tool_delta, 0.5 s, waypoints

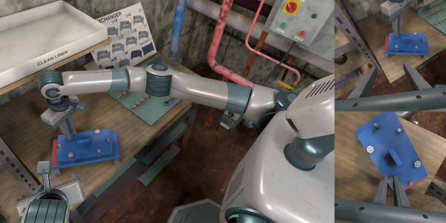R -295 757 506, 0 100 -1, -43 0 -90, 16. L -240 649 263, -28 77 58, 90 0 44, 76. Base. Camera 848, 8 75 65, 99 -11 0

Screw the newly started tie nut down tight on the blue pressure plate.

R500499500499500646484 L500500500 B500500500
